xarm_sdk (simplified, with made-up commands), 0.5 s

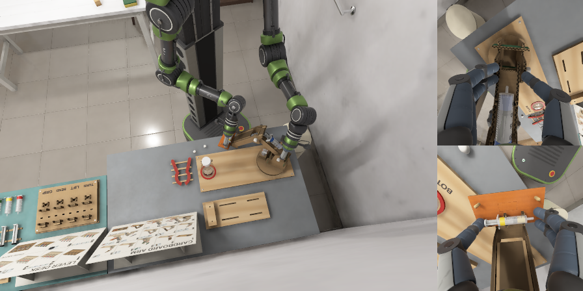R 350 -179 889, 3 1 -100, -43 90 0, 83, tips 0 -52 145, 12 46 147, -12 50 146. L 596 -64 1003, 0 0 -100, 43 -90 0, 38, tips 0 28 145, 12 -27 147, -12 -27 147. Base. Camera 721 -547 2096, -29 23 -93, 64 77 -1
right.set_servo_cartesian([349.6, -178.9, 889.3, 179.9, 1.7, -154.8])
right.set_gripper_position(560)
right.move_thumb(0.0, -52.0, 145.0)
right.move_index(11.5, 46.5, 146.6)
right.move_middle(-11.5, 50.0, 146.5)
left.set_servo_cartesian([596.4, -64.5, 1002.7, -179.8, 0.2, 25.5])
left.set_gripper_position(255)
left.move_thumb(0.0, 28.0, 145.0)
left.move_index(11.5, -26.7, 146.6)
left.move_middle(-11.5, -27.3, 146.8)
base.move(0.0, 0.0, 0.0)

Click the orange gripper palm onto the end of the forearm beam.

right.set_servo_cartesian([348.5, -179.6, 922.0, 179.5, 1.6, -154.8])
right.set_gripper_position(567)
right.move_thumb(0.0, -51.6, 145.3)
right.move_index(11.5, 50.3, 146.6)
right.move_middle(-11.5, 50.4, 146.5)
left.set_servo_cartesian([596.3, -63.4, 997.5, -180.3, 0.1, 25.4])
left.set_gripper_position(263)
left.move_index(11.5, -27.5, 146.5)
left.move_middle(-11.5, -29.8, 148.0)
base.move(0.1, 0.1, 0.0)
